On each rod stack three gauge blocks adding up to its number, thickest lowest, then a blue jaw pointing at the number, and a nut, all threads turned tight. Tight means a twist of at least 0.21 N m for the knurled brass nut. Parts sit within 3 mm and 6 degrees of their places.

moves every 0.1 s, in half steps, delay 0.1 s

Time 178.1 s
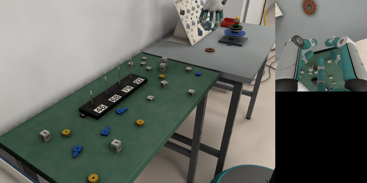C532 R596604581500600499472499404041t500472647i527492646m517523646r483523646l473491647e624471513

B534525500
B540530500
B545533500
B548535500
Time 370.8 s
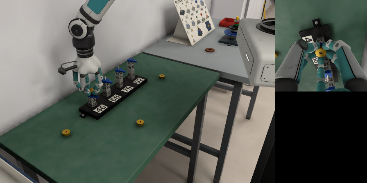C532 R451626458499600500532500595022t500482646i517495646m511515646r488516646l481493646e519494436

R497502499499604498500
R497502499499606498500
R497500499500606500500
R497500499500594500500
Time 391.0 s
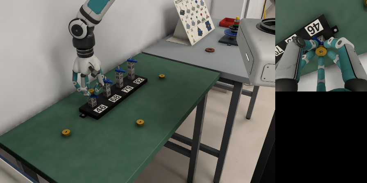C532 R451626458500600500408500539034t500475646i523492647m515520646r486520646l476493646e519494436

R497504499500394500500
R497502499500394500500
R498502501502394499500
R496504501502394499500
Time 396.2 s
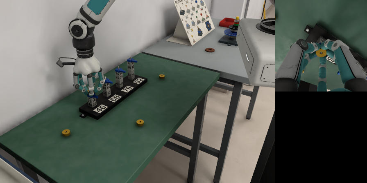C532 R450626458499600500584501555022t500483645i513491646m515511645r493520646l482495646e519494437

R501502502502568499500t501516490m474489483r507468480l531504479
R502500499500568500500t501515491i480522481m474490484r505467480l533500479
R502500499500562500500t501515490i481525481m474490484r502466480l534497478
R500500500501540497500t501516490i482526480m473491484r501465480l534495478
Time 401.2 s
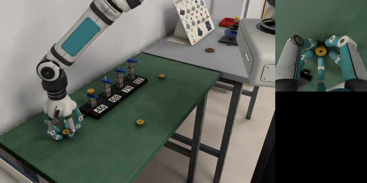C532 R433645419500600500431500573042t500471646i528492646m517523646r483524647l473491647e510521416

hold
Rt500503500i497500500m499498500r502497500l504502500
Rt500504500i496501500m498496500r503496500l505502500
Rt500504500i496501500r503496500l505502500
Rt500504500i496501500m497496500r503495500l505502500
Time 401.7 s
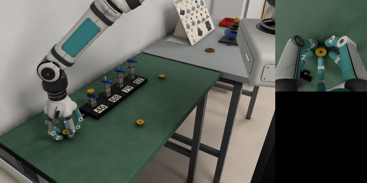C532 R433645419500600500431500573038t500473646i526492646m516522646r484522647l475492647e510521416

Rt500504500i496501500m497496500r503495500l505502500
Rt500504500i496501500r503495500l505502500
Rt500504500i496501500m497496500r504495499l506502499
Rt500504500i496502500m497496500r504495499l506502499
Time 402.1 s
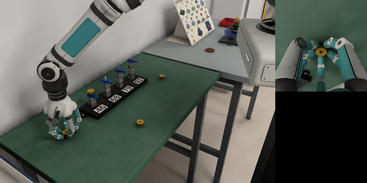C532 R433645419500600500431500573027t500478646i522493646m513518647r487517647l480494647e510521416

Rt500499500i495502500m499500500r501499499l501500499
Rt500503498i495502498m497496497r504495497l506502497
Rt500509495i488504493m492489493r509488492l514504492
Rt500511494i486504491m490487491r510486491l517506491
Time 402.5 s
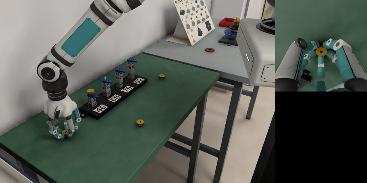C532 R433645419500600500431500573025t500479646i519494647m512517647r488516647l482494647e510521416

R494496500t500510495m491488492l516505491
R494478500
R502458510500480500500
R511446526500444500500
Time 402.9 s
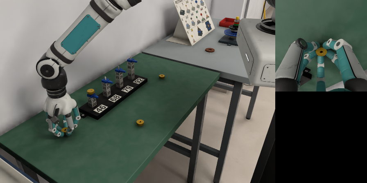C532 R433641419500600500430500571022t500481646i519494646m512516646r489514647l483494647e510519416

R519446540500418500500t500510495i485504492m490488492r511487491l516506491
R521450548500408500500t500511494i483505490m489486490r512485489l518507489
R522454549500406500500t500514493i480505488m487484488r514483487l520508487
R525458553501404497500
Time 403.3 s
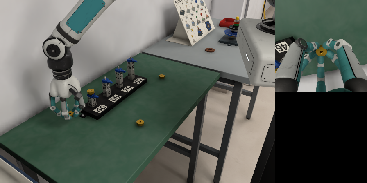C532 R438629429499600500402499519022t500481646i519494646m512515646r489514647l483494646e513505420

R528460554501404497500
R528464554501406497500t500513493
R527468556502408499500
R529474557500410500500
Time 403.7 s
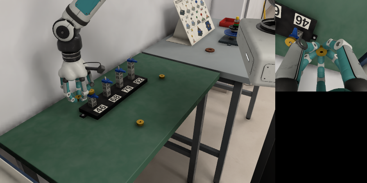C532 R444620441500600500413500450022t500481646i519494646m512515646r489514647l483495646e517494426

R530478559500410500500
R530482559502408499500
R530486559501408497500
R531488561501408497500
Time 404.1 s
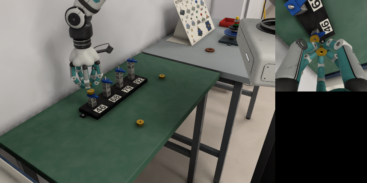C532 R451615454499600500464500407022t500481646i519494646m512515646r489514647l483495646e522487433

R531490563502410499500
R533492562500410500500
R531494557500408500500
R527498552502408499500
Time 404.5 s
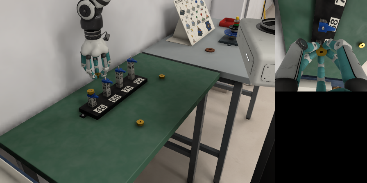C532 R459612468500600500530500405022t500481646i519494646m512515646r489514647l483495646e527482440

R521506541502422499500
R513514529502442499500
R505516515501464497500
hold
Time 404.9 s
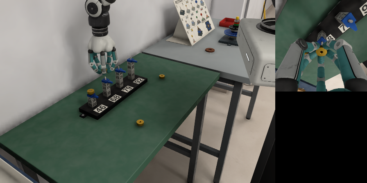C532 R464613476500600500574500433022t500481646i519494646m512515646r489514647l483495646e529481444

R496504499500498500500t500511494i483504491m488487491r512485489l517505490
Rt500509496i486503493m490490493r510488492l514504492
R497504499
R497510497l514505492
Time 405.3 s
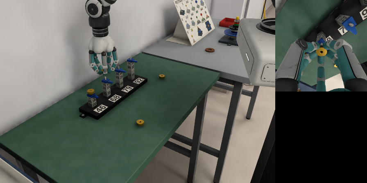C532 R464613477500600500576500435022t500481646i519494646m512516646r489514647l483494646e529482445

R496516495
R494520496
R495518498
R496516499
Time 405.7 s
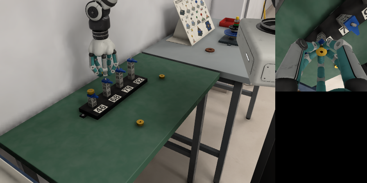C532 R464616476500600500576500435022t500481646i519494646m512516646r489514647l483494646e528483445

R497514499
R497512499
Rt500510495i484503492m489489492r511487491l515506492
Ri485503492m490490493r511488492l514506492
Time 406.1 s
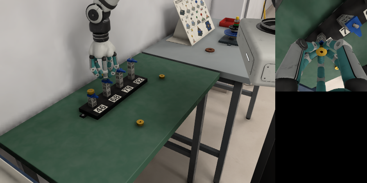C532 R464618476500600500576500435022t500481646i519494646m512516646r489514647l483494646e527485445

hold
hold
hold
hold
R497502499
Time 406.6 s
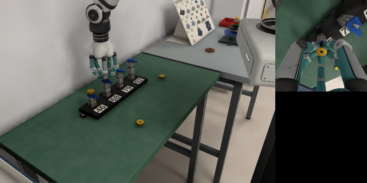C532 R464618476500600500576500435022t500481646i519494646m512516646r489515647l483495647e527485445

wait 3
R497506497
R497508497i486503492r510487491l515504492
R497510499
R497510499500504500500
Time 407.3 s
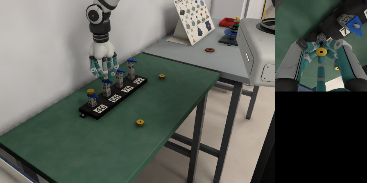C532 R464619476500600500576500435022t500481646i519494646m512516646r489515647l483495647e527485445

R496508499500528500500
R496504499500558500500
R496504499500582500500i486504492l514505492
R496506499500598500500t500512493i483505490m488487490r511485489l517506490
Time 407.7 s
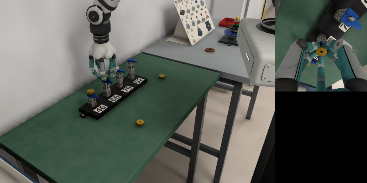C532 R464620476500600500554500416022t500481646i519493646m512516646r489515647l483495647e527486445

R496506499500604500500t500513493i481506489m487485490r513483488l519506489
R496504499500606500500t500514492i480506488m486484488r513482487l520506488
R497504499500606500500
R497504499499604498500
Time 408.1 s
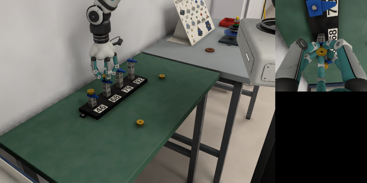C532 R464620477500600500479500402022t500481646i519494646m512516646r489514646l483495646e527486446

R497504499499604498500
R497504499500606500500
R497504499500606500500
R497504499500606500500
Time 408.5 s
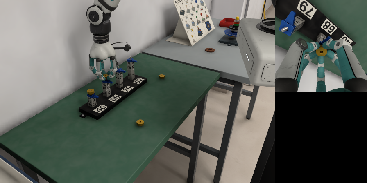C532 R464620477500600500416500446022t500481646i519494646m512516646r489514646l483495646e527486446

R497504499500606500500
R497504499500604500500
R497504499500604500500
R497504497500606500500
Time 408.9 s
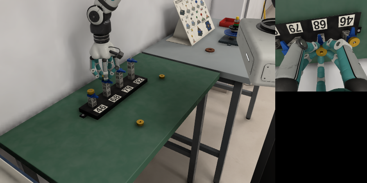C532 R464620477500600500402500521022t500481646i519494646m512516646r489514646l483495646e527486446

R497504497500606500500
R497504497498606501500
R497504497498606501500
R497504497499604498500
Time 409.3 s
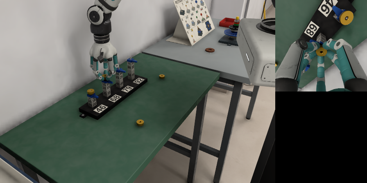C532 R464620477499600500446500584022t500481646i519494646m512516646r489514647l483495646e527485446

R497504497499604498500
R497504497500606500500
R497504497500606500500
R497504497500604500500
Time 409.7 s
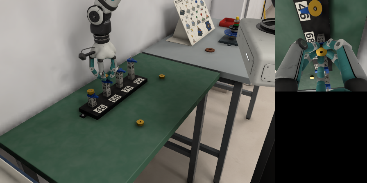C532 R464620477500600500522500598022t500481646i519494646m512516646r489514647l483495646e527486446

R497504497500604500500i480504488r514483487
R495504498500606500500
R495504498500606500500
R495504498500606500500
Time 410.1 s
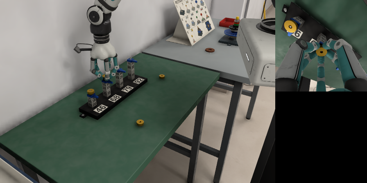C532 R464620476500600500584500553022t500481646i519494646m512516646r489515647l483495646e527486446

R495504498500596500500
R495504498500580500500
R495504498500554500500
R495504498500524500500
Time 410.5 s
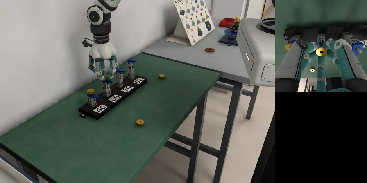C532 R464620476500600500600500491022t500481646i519493646m512516646r490515646l483495646e527486446

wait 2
Rt500509495i486504492m490489492r510488491l514504492
Rt500503499i496501498m497497498r503496498l504501498
Rt500499500i501500500m500501500r499500500l499500500
R497504499500494500500r499500500
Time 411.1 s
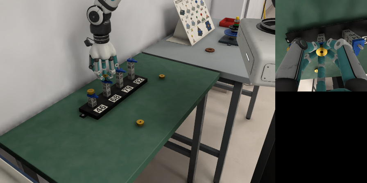C532 R464620476499600500599500485023t500481646i520494646m513517646r489515647l483495647e527486446

R497504499500470500500t500499500m500500499r499500500l499500500
R497504499502444499500t500499500i500499500m500500499r500501500
R497504499502420499500t500497500i502498500m502502500r499503500l497499500
R497504499499404498500i502498499r499503499l497499499
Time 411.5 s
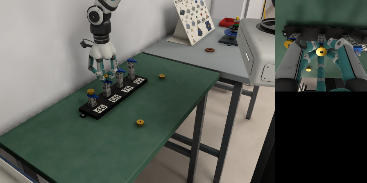C532 R464620476500600500599500514027t500479646i521493646m513518646r488516647l481494647e527485445

R497504499499396498500t500499499m502502500r499502499
R497504499500396500500t500499500i501500500m500501500r498502500l497499500
R497502499500396500500
R497502499500396500500
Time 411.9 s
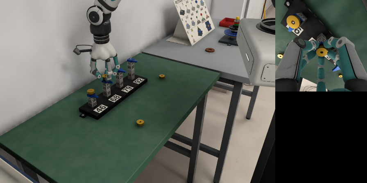C532 R464620476500600500561500579032t500477646i523492646m515520646r486519646l478493646e527486445

R498504501500394500500
R498504501500394500500t500499500l499499500
R497504499500396500500
R496502499500396500500
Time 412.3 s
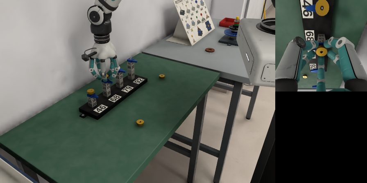C532 R464620477499600500487500599033t500476646i523492646m514520646r486520647l477493646e527485446

R496502499499396498500
R496504499501396497500
R496504499500394500500
R496504499500394500500
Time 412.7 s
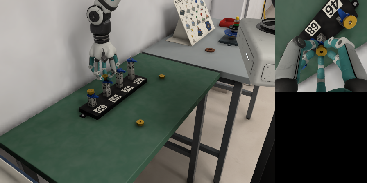C532 R464620477500600500421500561033t500475646i523492646m514520646r486520647l476492646e527486446

R497504499500396500500
R497504497500396500500
R496502499500396500500
R496502499502396499500
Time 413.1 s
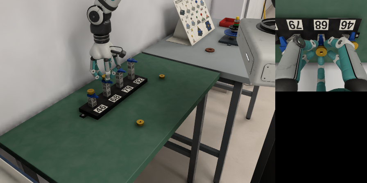C532 R464620477500600500401500488033t500475646i523492646m514520646r486520647l476492646e527486446

R496504499502396499500
R495504498500394500500
R495504498500394500500
R497504497500396500500
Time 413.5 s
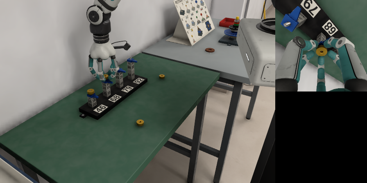C532 R464620477500600500439500421033t500475646i523492646m514520646r486520647l476492646e527486446

R497504497500396500500
R497504497502396499500
R497502497502396499500
R497502497500396500500
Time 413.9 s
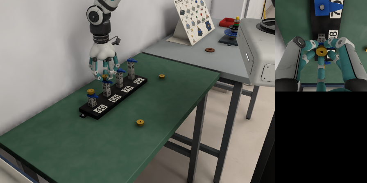C532 R464620477500600500512500401033t500475646i523492646m514520646r486520647l476492646e527486446

R497504499500396500500
R497504499500406500500
R497504497500422500500
R497502497500452500500
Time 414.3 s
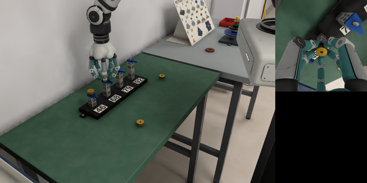C532 R464620476500600500575500434033t500475646i523492646m514520646r486520647l476492646e527486446

R497504499500480500500
hold
R496504499
Rr501499499
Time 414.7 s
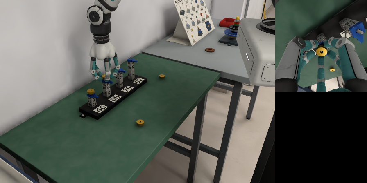C532 R464620476499600500584500446033t500475646i523492646m514520646r486520647l476492646e527486446

Rt500503500i497501500m498497500r503496499l503501500
Rt500504500r503496500l504502500
R497504499501502497500i496502500m498496500
Rt500504500i496502500m497496500r502497500l505502500
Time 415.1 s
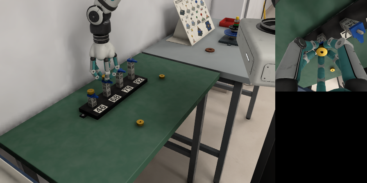C532 R464620476499600500584500446027t500478646i521493646m513518647r488517646l479493647e527486446

R497504497500502500500t500504501i496502500m499498500r500501500l505501500
Rt500500501i501500500m500500499l505501500
R497504499500520500500t500501500i498501499m498498499r501498499l501500499
R496504499500546500500t500506496i491503495m493491495r506492495l508503495
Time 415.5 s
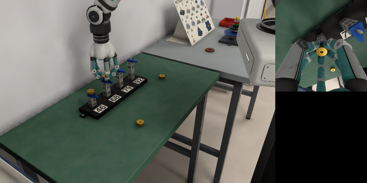C532 R464620476500600500582500443026t500480647i521493647m513518647r488517647l482494647e527486446

R496504499500574500500t500510494i485505492m490487492r509487492l513504492
R496504499499594498500i486505493m490488493r508489493
R496502499499602498500t500509495i486505493m490488492r508489493
R496502499500604500500t500510495i484505492m489487492r510488493l514504493
